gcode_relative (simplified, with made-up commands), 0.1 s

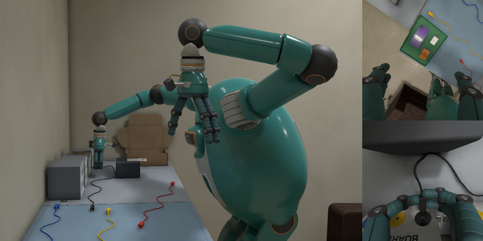R 515 -495 795, 2 0 -100, 3 100 0, 5, tips 0 -13 129, 12 8 129, -12 11 131. L 265 471 1092, 0 0 -100, 50 -87 0, 126, tips 0 75 145, 12 -74 147, -12 -74 147. Base. Camera 450 1436 1224, -16 -98 -10, -99 16 1

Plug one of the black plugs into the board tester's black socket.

T1 G91 G1 X3.6 Y-0.2 Z0.4 A0.0 B0.0 C0.0 S0.0
